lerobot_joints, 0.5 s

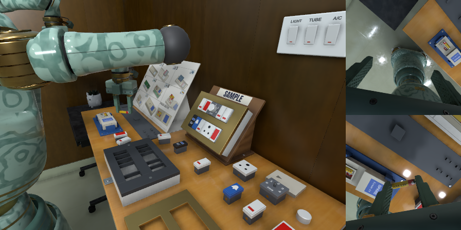R joints 110 45 -102 124 120 -98 93, 424 -169 84, 0 -1 -100, 28 -96 1, 44. L joints 146 40 -106 118 158 -106 106, 400 153 278, 0 0 -100, 0 -100 0, 110. Torso joints 234. Base. Camera -83 -686 350, 80 46 -38, 50 -87 0
{"right_j1.pos": 109.9, "right_j2.pos": 44.7, "right_j3.pos": -102.2, "right_j4.pos": 124.1, "right_j5.pos": 120.0, "right_j6.pos": -98.0, "right_j7.pos": 92.5, "right_grip.pos": 40, "left_j1.pos": 146.3, "left_j2.pos": 40.0, "left_j3.pos": -105.8, "left_j4.pos": 118.1, "left_j5.pos": 158.4, "left_j6.pos": -105.8, "left_j7.pos": 106.0, "left_grip.pos": 100, "t1.pos": 233.6, "forward.pos": 0.0, "left.pos": 0.0, "turn_left.pos": 0.0}

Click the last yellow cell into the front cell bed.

{"right_j1.pos": 112.1, "right_j2.pos": 31.6, "right_j3.pos": -105.0, "right_j4.pos": 119.2, "right_j5.pos": 119.9, "right_j6.pos": -92.1, "right_j7.pos": 119.8, "right_grip.pos": 35, "left_j1.pos": 146.3, "left_j2.pos": 40.0, "left_j3.pos": -105.8, "left_j4.pos": 118.1, "left_j5.pos": 158.4, "left_j6.pos": -105.8, "left_j7.pos": 106.0, "left_grip.pos": 100, "t1.pos": 233.6, "forward.pos": 0.0, "left.pos": -0.1, "turn_left.pos": 0.0}
